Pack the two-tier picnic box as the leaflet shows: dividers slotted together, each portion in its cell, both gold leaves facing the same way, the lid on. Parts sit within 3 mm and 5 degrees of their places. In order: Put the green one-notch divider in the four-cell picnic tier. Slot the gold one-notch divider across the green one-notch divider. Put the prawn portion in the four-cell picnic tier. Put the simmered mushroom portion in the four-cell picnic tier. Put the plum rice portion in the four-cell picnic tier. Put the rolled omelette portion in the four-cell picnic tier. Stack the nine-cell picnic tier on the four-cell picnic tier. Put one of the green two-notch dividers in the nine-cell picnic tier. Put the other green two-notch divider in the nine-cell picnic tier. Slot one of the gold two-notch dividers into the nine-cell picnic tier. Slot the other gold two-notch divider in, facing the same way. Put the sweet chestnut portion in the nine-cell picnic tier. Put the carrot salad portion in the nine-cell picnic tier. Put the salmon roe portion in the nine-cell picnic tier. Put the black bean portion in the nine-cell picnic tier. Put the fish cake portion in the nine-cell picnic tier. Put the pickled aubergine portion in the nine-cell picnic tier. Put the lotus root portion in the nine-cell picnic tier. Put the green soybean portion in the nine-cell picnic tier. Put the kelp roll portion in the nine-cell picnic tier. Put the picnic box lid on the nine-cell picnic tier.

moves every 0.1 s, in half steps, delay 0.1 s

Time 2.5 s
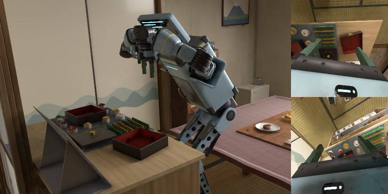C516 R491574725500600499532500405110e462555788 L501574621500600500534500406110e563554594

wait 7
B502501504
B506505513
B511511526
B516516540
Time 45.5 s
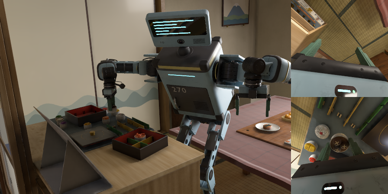C516 R444628659500600500484500401057e431577735 L612611551500600500594500465110e678577584

R540502401498496499500e481488387
R539504403498496499500e491492390
R539502403500494500500 Le500502500
R540502401498494499500e506498390
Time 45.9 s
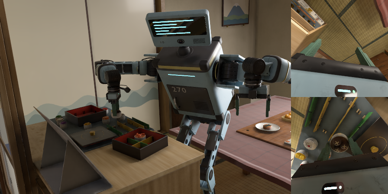C516 R452629638500600500487501401057e426574711 L612611551500600500594500465110e678576584

R542506402500494500500e513496392 Le500506500
R542500402498494501500
R542502402498494501500
R542506402500494500500
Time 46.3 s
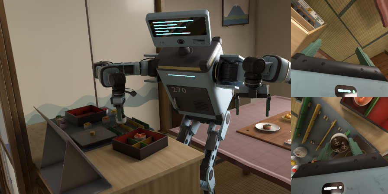C516 R461630616500600500492500400057e429574687 L612611551500600500594500465110e678577584

R542504400500494500500
R544504402498494499500
R543502404498494499500
R542504402
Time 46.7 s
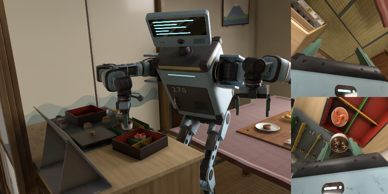C516 R472631592500600501497501400057e441575660 L612611551500600500594500465110e678577584

R542504402498496501500
R543504406498494501500
R539502411498494499500
R534502420500494500500
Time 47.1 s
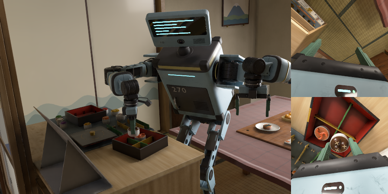C516 R482632571500600500500500400057e458577642 L612611551500600500594500465110e678577584

R524502442
R516502463
R504500485
R499500496
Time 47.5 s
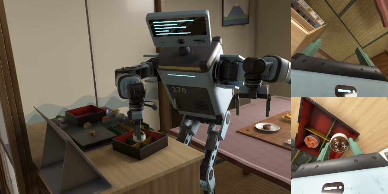C516 R487632560500600501502501400057e468577635 L612611551500600500594500465110e678577584

hold
hold
hold
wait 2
R499512502
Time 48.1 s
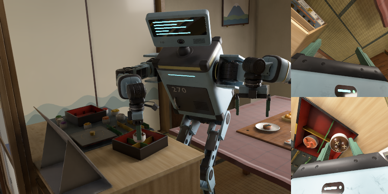C516 R487632560500600500503500400057e468577635 L612611551500600500594500465110e678577584

R499526502
R499544502
R500554500
R500552500
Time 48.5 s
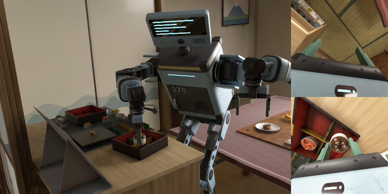C516 R486639561500600500502500400057e468582636 L612611551500600500594500465110e678577584

R500540500
R500528500
R500518500
R500508500
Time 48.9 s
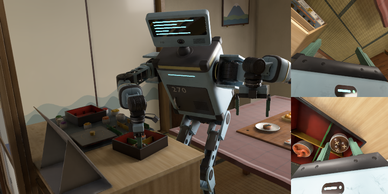C516 R486647560500600500502500400057e469585635 L612611551500600500594500465110e678577584

hold
hold
R500502500500500500515
R500502500500500500509
hold
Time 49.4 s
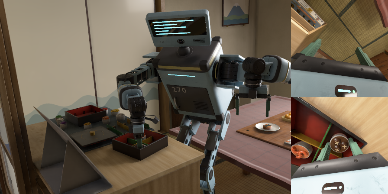C516 R486648560500600500502500400068e469586636 L612611551500600500594500465110e678577584

hold
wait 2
R500486500
R500470500
R500446500
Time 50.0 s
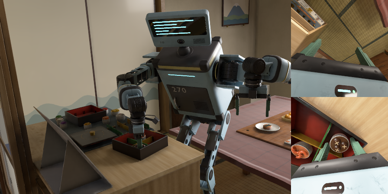C516 R486646560500600500503500400066e468584636 L612611551500600500594500465110e678577584

R500434500
R500442500
R500460500
R500480500
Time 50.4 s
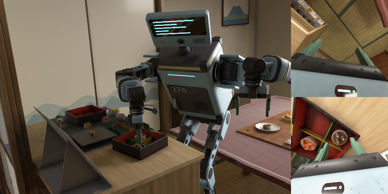C516 R486634561500600500502500400066e468578636 L612611551500600500594500465110e678577584

hold
hold
B499501500
B494505499
B486513497
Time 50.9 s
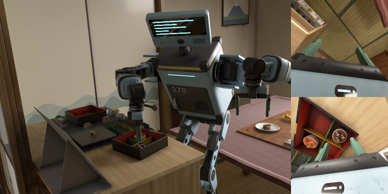C516 R487633561500600500502500400066e469577636 L612611551500600500594500465110e679577584

B479520495
B476522495
B480518496
B489510497
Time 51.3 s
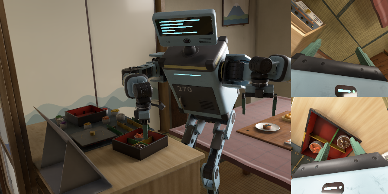C516 R496632564500600500501500400066e478578639 L622611552500600500593500464110e687577585

hold
hold
hold
hold
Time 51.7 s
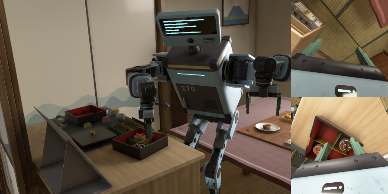C516 R498633565500600500501500400066e481578641 L624611553500600500593500463110e690577585

hold
hold
hold
R494500513500500500507
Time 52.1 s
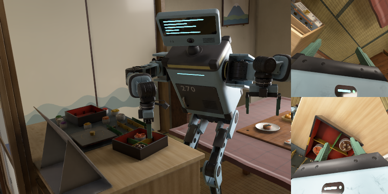C516 R498632565500600500501500400066e481578640 L624611553500600500593500463110e690577585

R490498528
R477498552
R469498574
R462498591
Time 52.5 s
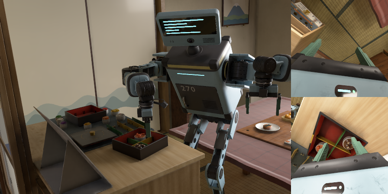C516 R495632573500600500501500400073e469577649 L624611553500600500593500463110e690577585

R460496599
R459496603
R459498603
R459498603
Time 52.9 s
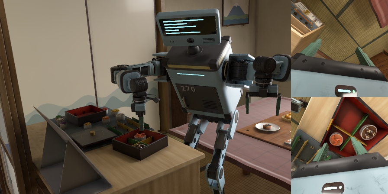C516 R487632595500600499501499400073e453577668 L624611553500600500593500463110e690577585

R459498603
R459498603
R459498603e466494601
R459498603e470494608
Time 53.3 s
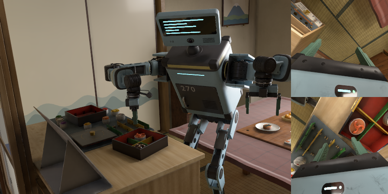C516 R478631617500600500501500400073e444577690 L624611553500600500593500463110e691576585

R459496603e477498612
R459498603e486502612
R458494600e496496613 Le500498500
R460498601
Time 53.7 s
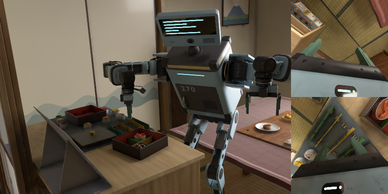C516 R469631639500600500501500400073e440577714 L624611553500600500593500463110e690577585

R460496601
R461500603
R460498599
R464498594
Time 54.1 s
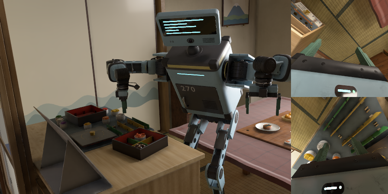C516 R460630661500600500501500400073e445577740 L624611553500600500593500463110e690577585

R466498584
R477498560
R486498536
R493500517
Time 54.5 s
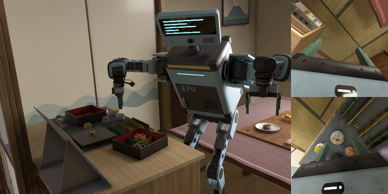C516 R454630677500600500501500400073e452578755 L624611553500600500593500463110e690577585

R496500505
hold
hold
hold
hold
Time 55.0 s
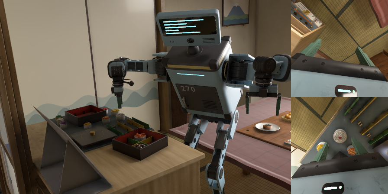C516 R454630678500600500501500400073e453578755 L624611553500600500593500463110e690577585

hold
R500512500
R498526499
R496544499
R495556496
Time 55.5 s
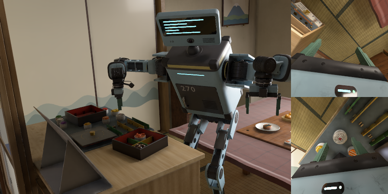C516 R453635678500600500501500400073e452578755 L624611553500600500593500463110e690577585

R496560499
R498552499
R500536500
R500522500
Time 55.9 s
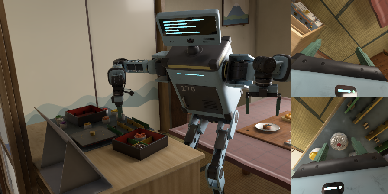C516 R453646677500600500501500400073e452580754 L624611553500600500593500463110e690577585

hold
hold
R500500500500500500480
hold
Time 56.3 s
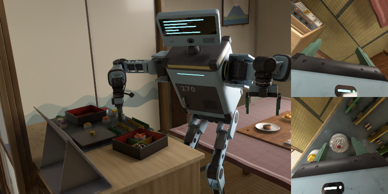C516 R453647677500600500501500400072e452580754 L624611553500600500593500463110e690577585

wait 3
R500500500500500500495
hold
hold
R500488500
R501470498
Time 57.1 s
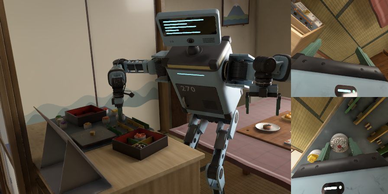C516 R453647678500600500501500400057e452580754 L624611553500600500593500463110e690577585

R505444491
R510428478
R525444447
R539472418e459490410 Le500500500
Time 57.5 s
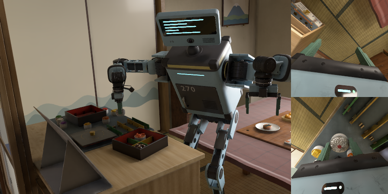C516 R454635674500600500501500400057e449579749 L624611553500600500593500463110e690577585

R548490403
R548496401
R549500404498498499500
R550498402
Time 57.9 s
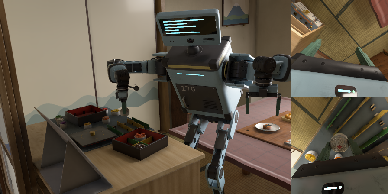C516 R465633653500600501501501400057e441578724 L624611553500600500593500463110e690577585

R550498402e496494379
R551500400e504492379
R548500401
R548500403
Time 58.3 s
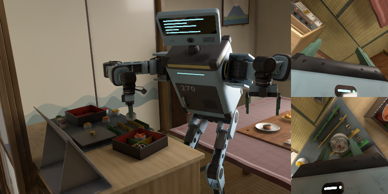C516 R476633632500600500502500400057e442577698 L624612553500600500593500463110e690577585

R548498401
R550500402
R550500402
R548500401499498502500e549494404
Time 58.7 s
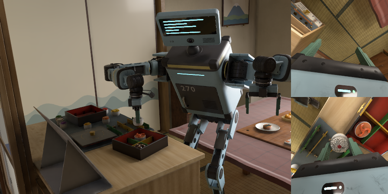C516 R486633610500600500502500400057e449578675 L624611553500600500593500463110e690577585

R548500401
R548498401
R544498408
R539500418
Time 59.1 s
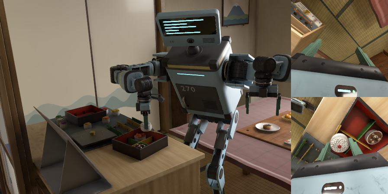C516 R497633589500600501502501400057e463577655 L624611553500600500593500463110e690577585

R529500440
R516500463498500499500
R507500483
hold
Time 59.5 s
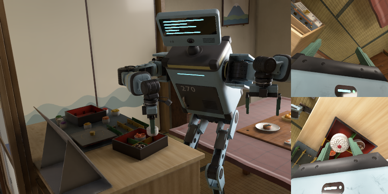C516 R503633578500600500502500400057e471578648 L624611553500600500593500463110e690577585

hold
hold
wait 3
R499510502
R499524502
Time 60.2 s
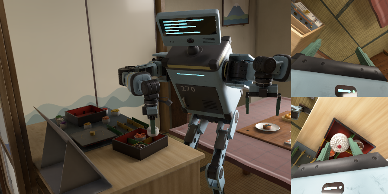C516 R503633577500600500502500400057e470578648 L624611553500600500593500463110e690577585

R500542500
R500552500
R502550501
R500540500
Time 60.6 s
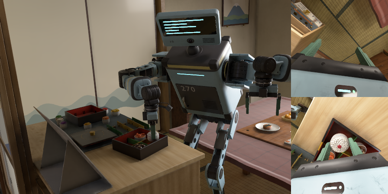C516 R503641578500600500502500400057e470582648 L624611553500600500593500463110e690577585

R500528500
R500518500
hold
hold
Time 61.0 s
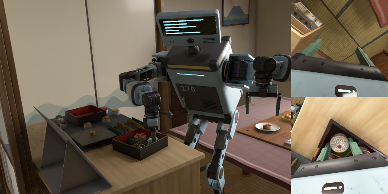C516 R503648578500600500502500400057e471586648 L624611553500600500593500463110e690577585

R500502500500500500514
R500502500500500500509
R500502500
hold
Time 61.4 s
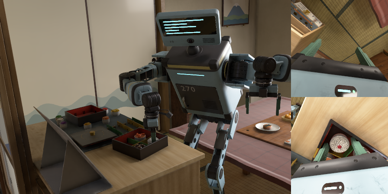C516 R503648577500600500502500400066e471586648 L624611553500600500593500463110e690577585

hold
hold
R500488500
R500470500
R500444500
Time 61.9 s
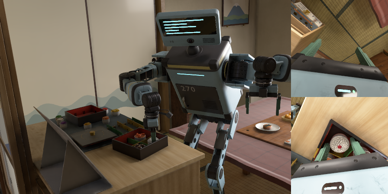C516 R503646578500600500502500400066e471584648 L624611553500600500593500463110e690577585

R496424505500500500507
R485426531
R471440560
R459466582e436476567
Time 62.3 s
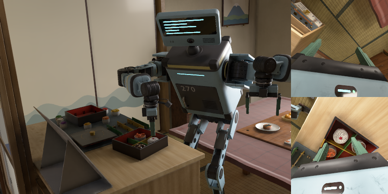C516 R501632582500600500503500400073e464577654 L624611553500600500593500463110e690577585

R454490593
R452500597
R454502599
R454502599
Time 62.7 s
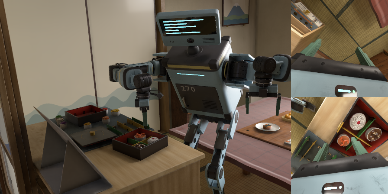C516 R491629602500600499503499400073e451575672 L624611553500600500593500463110e690577585

R452502599
R452504599
R454504599e468500607
R454502599e475496611
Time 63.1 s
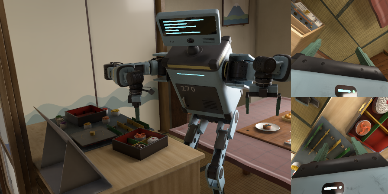C516 R481629623500600499502499400073e442576694 L624611553500600500593500463110e690577585

R452500599e486498612 Le500496500
R452500597
R452502597
R454504599
